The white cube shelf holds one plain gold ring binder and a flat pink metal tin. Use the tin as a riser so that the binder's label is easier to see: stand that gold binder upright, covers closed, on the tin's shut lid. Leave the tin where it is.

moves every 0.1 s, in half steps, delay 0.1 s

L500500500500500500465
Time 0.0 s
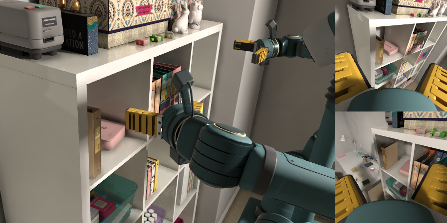C525 R569563523405510469468490594087e659561465 L502562386460514591592501540087e602577327

L497510514499496498500
L490528537498490497500
L483546560495484496500
L477556575494480494500
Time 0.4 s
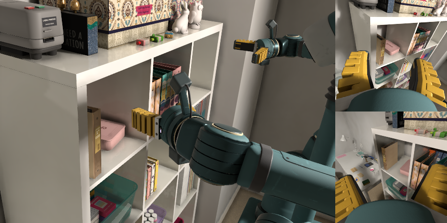C525 R569563523405510469468489594087e659561465 L500567393455516588589500545054e602575329

L475562583494476494500
L474564584494476494500
L473562582494476494500
L473562582494476494500
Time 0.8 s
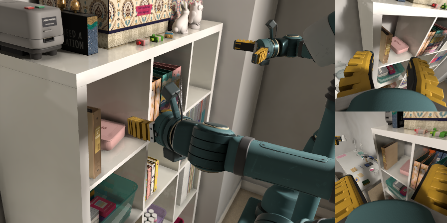C525 R569563523405510469468489594087e659561465 L494580410442522579580499560053e598570333

L473562582494476494500
L473564582496476493500
L469564580496476493500
L469564580494478494500e388466531
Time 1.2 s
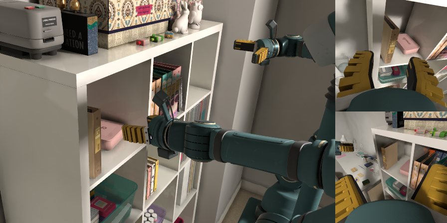C525 R569564523405510469468489594087e659561465 L488593427431528567569497572053e581564336

L467562584494476494500e392458561
L467562584494476494500e397458584
L464564583493476492500
L462562579494476494500
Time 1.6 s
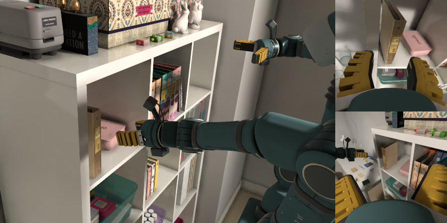C525 R569564523405510469468490594087e659561465 L482606444423534553556498583053e560556351

L458562577494476494500
L459560574494478494500
L461552566497480495500
L464542552497484495500
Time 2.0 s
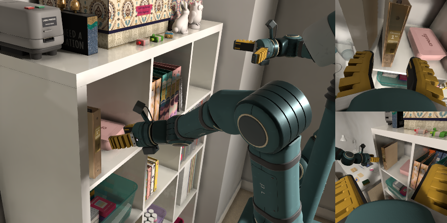C525 R569564523405510469468490594087e659561465 L473619459417539539542500591053e543553375

L477526531498490497500
L488512512
L498502501
hold
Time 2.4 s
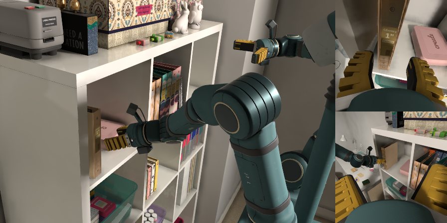C525 R569563523405510469468489594087e659561465 L470622463416541535538500593053e538554382

hold
L485504502500500504500
L462510507502500508500
L442522512506500513500
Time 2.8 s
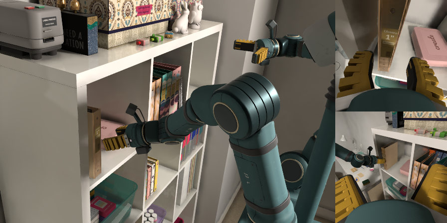C525 R569563523405510469468489594087e659561465 L467623464414538535538500593053e536555384

L432532518509500518500
L434532519508500516500
L444522520505500511500
L457512517502500508500
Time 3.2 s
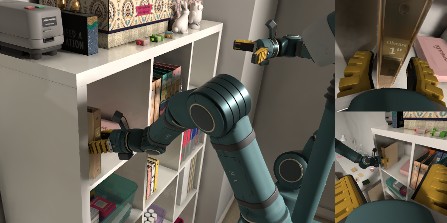C525 R569564523405510469468490594087e659561465 L453629468411528536538500593053e526560393

L468504513502500503460
L479500508501500502460
L489498505500500500460
L497500502
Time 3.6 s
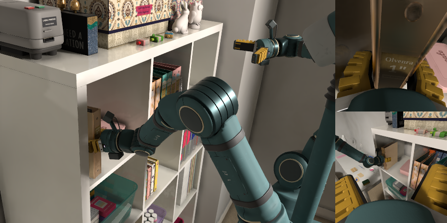C525 R569564523405510469468489594087e659561465 L448629470411526536538500593053e523562396

hold
L500500500500500500460
L500502500500500500490
L500502500500500500490
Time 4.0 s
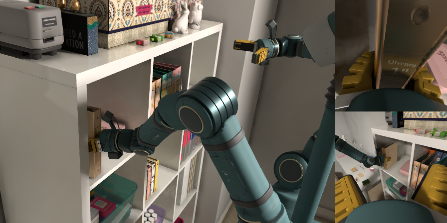C525 R569563523405510469468489594087e659561465 L448629470411526537538500593032e523562396

L500502500500500500490
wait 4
L500486500
L501468502
L502444503
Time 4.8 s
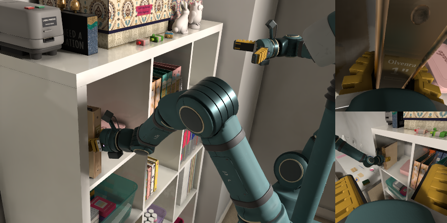C525 R569564523405510469468490594087e659561465 L448627470411527537538500593032e525561395

L504434507
L506440510
L505452511
L502474508
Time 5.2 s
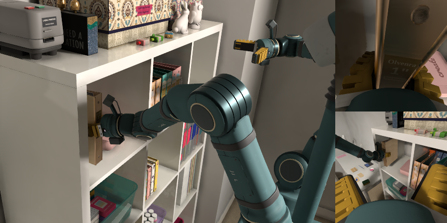C525 R569564523405510469468490594087e659561465 L449615472411527536538500593032e529558391

L500488504
hold
hold
L504500526
L508500556
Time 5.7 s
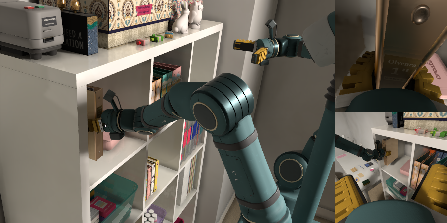C525 R569564523405510469468490594087e659561465 L449614472411526536538500593032e529558393

L511500584
L511498599501498502500e491518578
L511498599
L512498600
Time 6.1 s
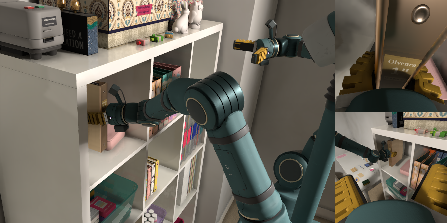C525 R569564523405510469468490594087e659561465 L451614490410526536537500593032e527562407

L511498599
L511498594
L510500583501498502500
L509504569
